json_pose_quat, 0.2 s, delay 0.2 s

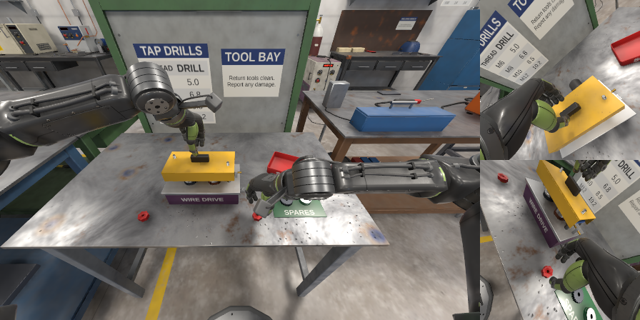R 387 -58 909, 1 1 -100, 82 58 1, 40, tips 15 20 125, 24 75 126, 6 75 125, -10 40 66, -22 39 60. L 500 126 1038, 0 0 -100, -100 8 0, 33, tips 15 -24 124, 21 -71 125, 4 -72 125, -13 -71 122, -27 -74 109. Base. Head 0 40. Camera 108 -1 1319, 76 0 -64, 0 -100 0
{"right": {"position": [0.387, -0.058, 0.909], "rotation": [0.001, 0.461, 0.888, 0.004], "gripper": 0.040, "thumb": [0.015, 0.020, 0.125], "index": [0.024, 0.075, 0.126], "middle": [0.006, 0.075, 0.125], "ring": [-0.010, 0.040, 0.066], "little": [-0.022, 0.039, 0.060]}, "left": {"position": [0.500, 0.126, 1.038], "rotation": [0.000, 0.678, -0.735, 0.001], "gripper": 0.033, "thumb": [0.015, -0.024, 0.124], "index": [0.021, -0.071, 0.125], "middle": [0.004, -0.072, 0.125], "ring": [-0.013, -0.071, 0.122], "little": [-0.027, -0.074, 0.109]}, "base": [0.000, 0.000, 0.000], "head": [0.000, 0.698]}

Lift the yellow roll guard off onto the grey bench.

{"right": {"position": [0.387, -0.057, 0.909], "gripper": 0.031, "thumb": [0.015, 0.022, 0.125], "index": [0.024, 0.072, 0.125], "middle": [0.006, 0.072, 0.125], "ring": [-0.011, 0.040, 0.066], "little": [-0.021, 0.039, 0.060]}, "left": {"position": [0.501, 0.124, 1.038], "rotation": [0.000, 0.680, -0.734, 0.001], "thumb": [0.015, -0.023, 0.124], "index": [0.021, -0.072, 0.125], "middle": [0.004, -0.071, 0.125], "little": [-0.027, -0.073, 0.109]}}
